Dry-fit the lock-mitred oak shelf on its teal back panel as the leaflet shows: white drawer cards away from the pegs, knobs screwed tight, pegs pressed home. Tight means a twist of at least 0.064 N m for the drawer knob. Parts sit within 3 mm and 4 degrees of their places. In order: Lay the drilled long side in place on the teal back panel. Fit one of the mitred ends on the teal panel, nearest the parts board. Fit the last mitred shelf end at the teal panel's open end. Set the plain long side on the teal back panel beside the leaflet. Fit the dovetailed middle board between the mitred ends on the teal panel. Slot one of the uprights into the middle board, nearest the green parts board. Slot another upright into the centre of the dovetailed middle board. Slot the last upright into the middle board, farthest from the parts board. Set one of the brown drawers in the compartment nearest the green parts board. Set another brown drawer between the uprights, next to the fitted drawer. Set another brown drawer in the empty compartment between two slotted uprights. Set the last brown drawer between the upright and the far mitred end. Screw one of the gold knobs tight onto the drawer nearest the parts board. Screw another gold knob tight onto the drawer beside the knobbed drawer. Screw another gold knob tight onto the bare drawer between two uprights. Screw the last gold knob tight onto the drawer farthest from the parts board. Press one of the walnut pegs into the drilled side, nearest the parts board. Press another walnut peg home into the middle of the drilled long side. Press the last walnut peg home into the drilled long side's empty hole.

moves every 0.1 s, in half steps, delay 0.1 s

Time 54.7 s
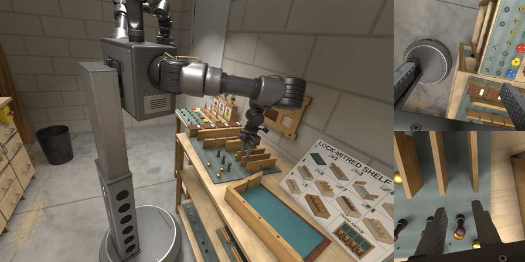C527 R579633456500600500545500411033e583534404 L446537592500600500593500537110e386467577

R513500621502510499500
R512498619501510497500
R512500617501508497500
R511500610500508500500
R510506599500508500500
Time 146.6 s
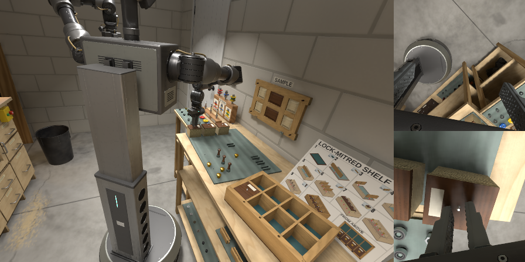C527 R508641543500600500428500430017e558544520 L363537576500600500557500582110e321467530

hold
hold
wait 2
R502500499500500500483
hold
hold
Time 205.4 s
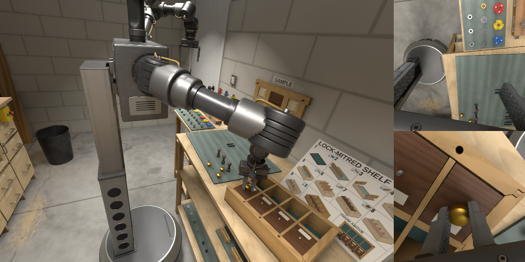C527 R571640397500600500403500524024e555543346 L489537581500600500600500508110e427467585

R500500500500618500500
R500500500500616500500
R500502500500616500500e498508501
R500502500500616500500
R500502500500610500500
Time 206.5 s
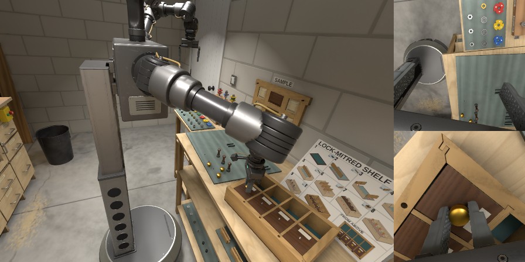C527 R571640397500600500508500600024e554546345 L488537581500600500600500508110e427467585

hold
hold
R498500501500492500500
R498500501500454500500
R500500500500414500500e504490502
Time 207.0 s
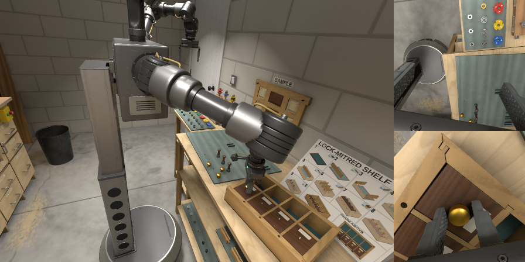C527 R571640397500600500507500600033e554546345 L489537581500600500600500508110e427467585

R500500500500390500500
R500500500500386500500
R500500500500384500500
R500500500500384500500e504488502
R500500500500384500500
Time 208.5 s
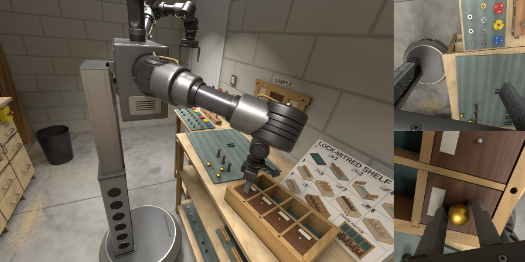C527 R571640397500600500461500408033e556540347 L489537581500600500600500508110e427467585

R500500500500384500500e504486502
R500500500500382500500
R500498500500384500500
R500498500500384500500
R500500500500384500500
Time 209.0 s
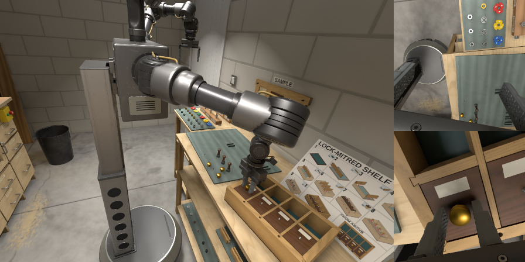C527 R571640397500600500556500417033e557538348 L489537581500600500600500508110e427467585

R500500500500382500500e504488507
R500500500500382500500
R500500500500384500500
R500500500500384500500e504488507
R500500500500384500500
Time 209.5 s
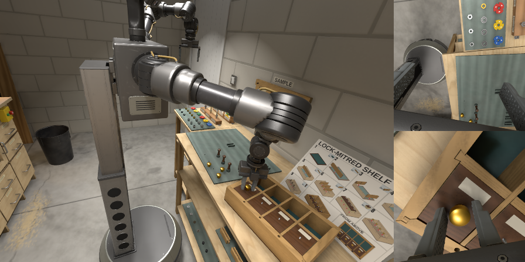C527 R571640397500600500600500500033e558536349 L489537581500600500600500508110e427467585

R500500500500382500500
R499500498501384502500
R500498500500390500500
R499500498500428500500e504486507
R500500500500468500500
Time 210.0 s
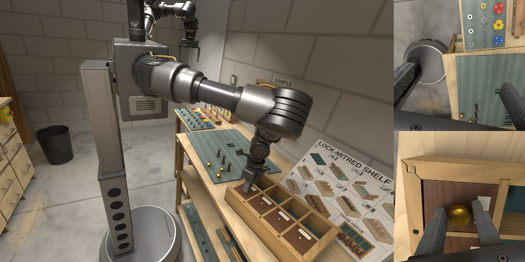C527 R571640397500600500556500583033e558533350 L489537581500600500600500508110e427467585

hold
R500500500500500500500
hold
R498500501500500500488
hold
hold
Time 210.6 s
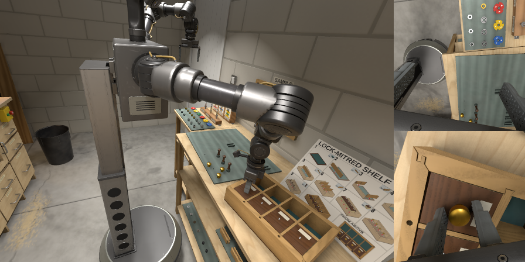C527 R571640397500600500544500590033e559532351 L489537581500600500600500508110e427467585

R500500500
hold
hold
R500500500500524500500
R500500500500566500500
R500500500500600500500
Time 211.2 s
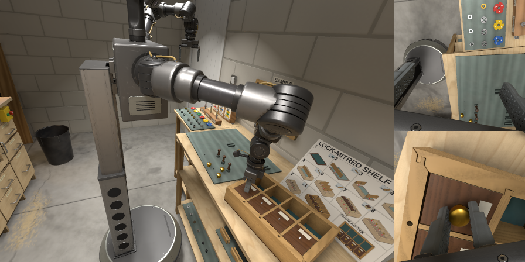C527 R571640397500600500548500588024e559532351 L489537581500600500600500508110e427467585

R500500500500614500500
R500500500500616500500
R499500498500616500500
R500500500500618500500e497510495
R500500500500618500500
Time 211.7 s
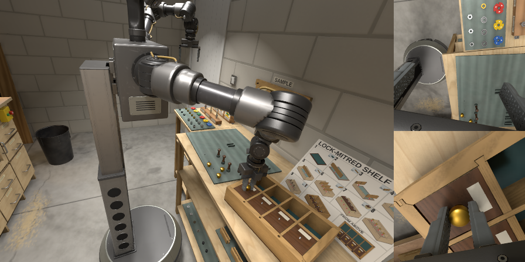C527 R571640397500600500599500516024e558535349 L489537581500600500600500508110e427467585

R500500500500618500500
R500500500500616500500e497508495
R500500500500616500500
R500500500500616500500
R500500500500616500500
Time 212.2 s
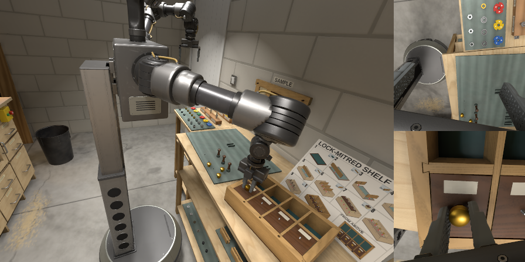C527 R571640397500600500568500427024e557538348 L489537581500600500600500508110e427467585

R499500498500618500500e497506495
R498500501500618500500
R498500501500618500500
R498500501500618500500
R500500500500616500500e498504497
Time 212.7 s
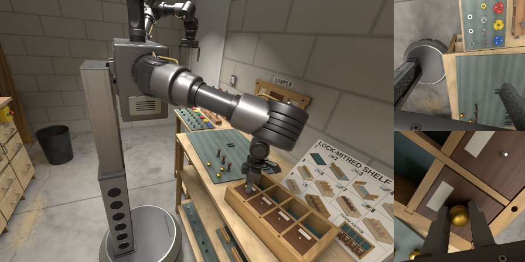C527 R571641397500600500476500403024e556540347 L489537581500600500600500508110e427467585

R500500500500616500500
R500500500500616500500
R500500500500616500500
R500502500500616500500
R500500500500618500500e497504495
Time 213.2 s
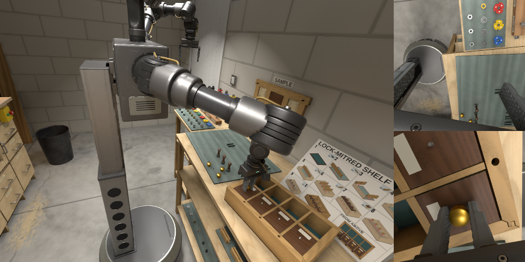C527 R571641397500600500406500466024e555542346 L489537581500600500600500508110e427467585

R500502500500618500500
R500502500500618500500
R500502500500616500500
R500502500500616500500
R500502500500618500500e498504497
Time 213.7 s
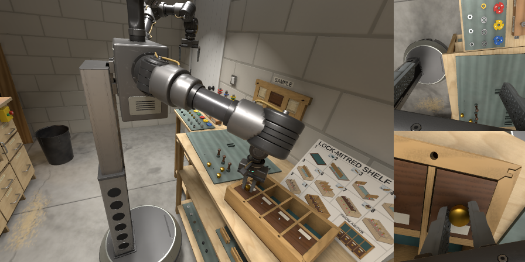C527 R571641397500600500420500559024e554544346 L488537581500600500600500508110e427467585

R500502500500618500500
R500502500500616500500
R500502500500592500500
R500502500500550500500
R500502500500516500500
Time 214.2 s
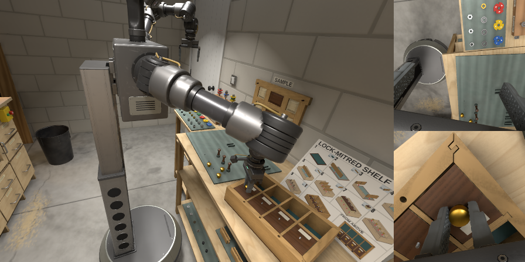C527 R571641397500600500501500600024e554546345 L488537581500600500600500508110e427467585

hold
R500502500500500500500
hold
R500502500500500500510
R502502499500498500509
hold
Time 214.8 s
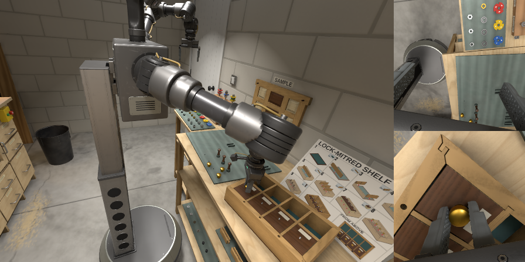C527 R571641397500600500509500600024e554547345 L488537581500600500600500508110e427467585

hold
R498500501500492500500
R498498501500456500500
R498498501500416500500e504488502
R500500500500392500500
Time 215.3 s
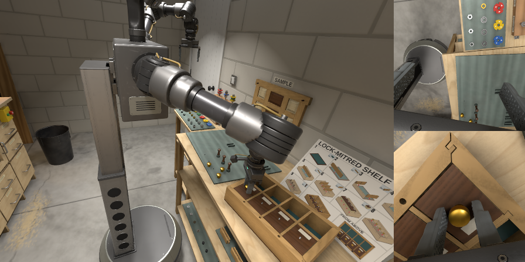C527 R571641397500600500490500600033e554547345 L489537581500600500600500508110e427467585

R500500500500384500500
R500500500500384500500
R500498500500384500500
R500500500500384500500e505488504
R500500500500382500500
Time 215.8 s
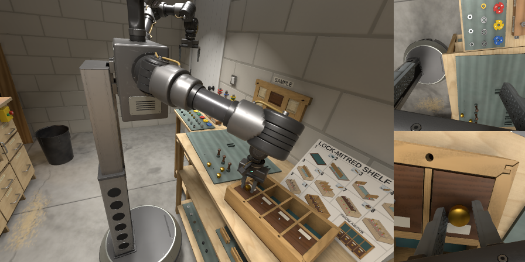C527 R571641397500600500418500557033e554545346 L489537581500600500600500508110e427467585

R500500500500384500500
R500500500500384500500
R500500500500384500500e503488501
R500500500500384500500
R500498500500382500500
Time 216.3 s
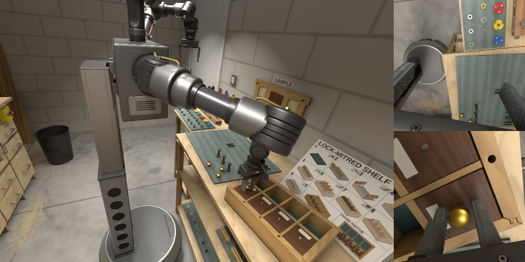C527 R571641397500600500411500455033e555542347 L489537581500600500600500508110e427467585

R499500498500390500500
R500500500502428499500
hold
R500500500500494500500
hold
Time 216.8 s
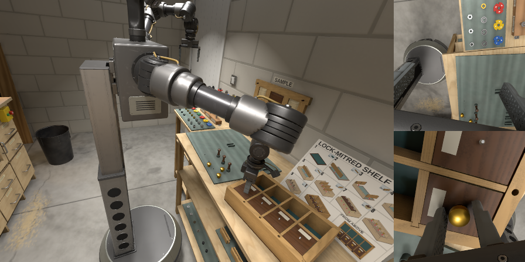C527 R571641397500600500454500411033e556541347 L489537581500600500600500508110e427467585

hold
R500498500500500500488
hold
hold
R500500500
R500500500500522500500
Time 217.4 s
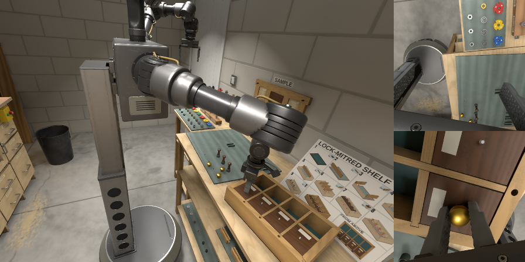C527 R571641397500600500454500411024e556541347 L489537581500600500600500508110e427467585

R500500500500560500500e500500500
R500500500500592500500
R500500500500604500500
R500500500500606500500
R498500501500608500500e498504497
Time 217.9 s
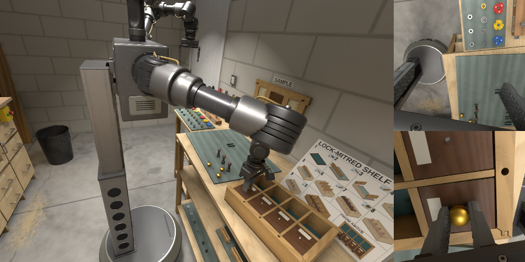C527 R571641397500600500417500445024e555542347 L489537581500600500600500508110e427467585

R500500500500608500500
R500500500500608500500
R500500500500606500500
R500500500500608500500
R500500500500606500500e499502498
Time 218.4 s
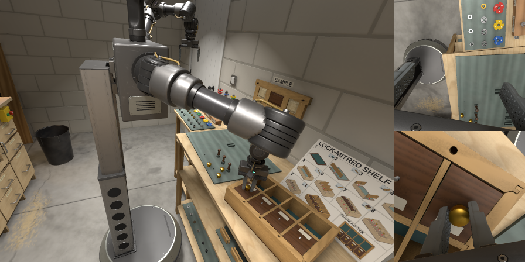C527 R571641397500600500405500532024e555544346 L489537581500600500600500508110e427467585

R500500500500606500500
R501500502500584500500
R500500500500548500500
hold
hold
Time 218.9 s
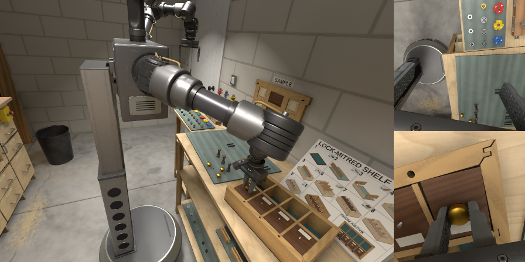C527 R571641397500600500451500587024e554545345 L489537581500600500600500508110e427467585

hold
R497500499500502500513
hold
hold
hold
hold
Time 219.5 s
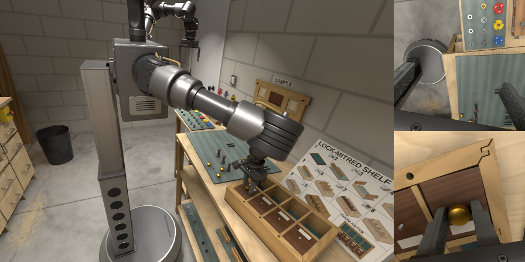C527 R571641397500600500452500588037e554545345 L489537581500600500600500508110e427467585

hold
R501490502
R501472502498498501500
R495452511498494501500
R481444529500486500500e513466513
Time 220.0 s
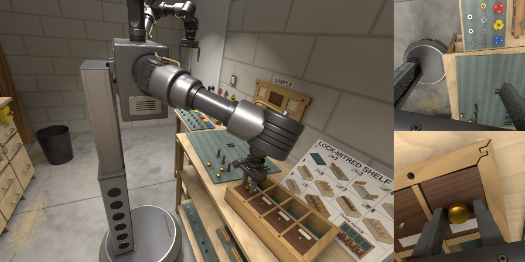C527 R571639397500600500452500588037e554544345 L489537581500600500600500508110e427467585

R464454555500478500500e526464536
R450478576500468500500e539468566
R443500591498462501500e544490588
R439516596498460501500e542508599
R437526597501460502500e534526602
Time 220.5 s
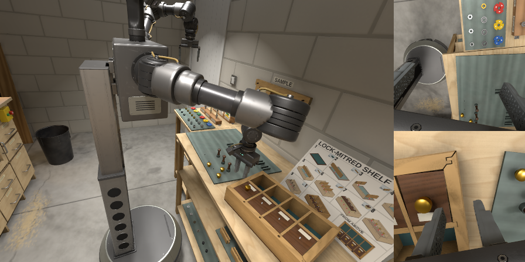C527 R562631411500600500435501576037e561537356 L488537581500600500600500508110e427467585

R436530595501460502500e529530608
R436530595501460502500e525520618
R436528595500460500500e519516629
R439530593500460500500e510516628
R442530589500462500500
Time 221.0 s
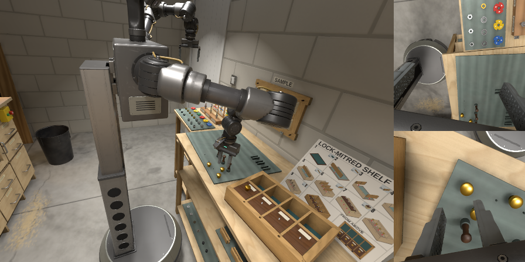C527 R547637434500600500413500550037e568542384 L489537581500600500600500508110e427467585

R449530579502466499500
R456532568502472499500
R465534549501478502500
R477536534500484500500
R486530519
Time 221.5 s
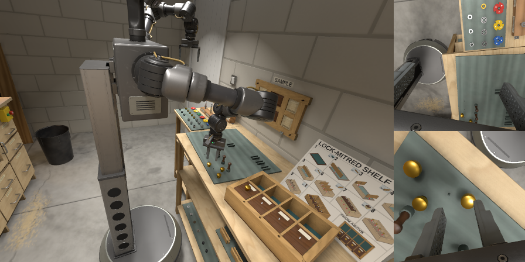C527 R534645453500600500403500525037e566550408 L489537582500600500600500508110e427467585

R494516509500496500500
hold
hold
hold
hold
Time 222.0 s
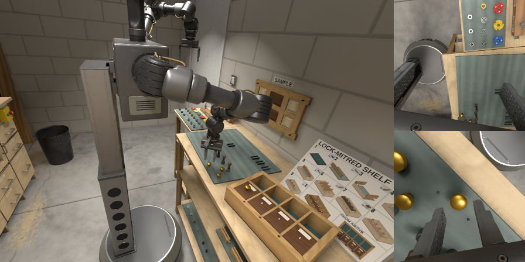C527 R533649455500600499402500520037e564553411 L489537582500600500600500508110e427467585

hold
R500510500
R500522500
R499534498
R502536499
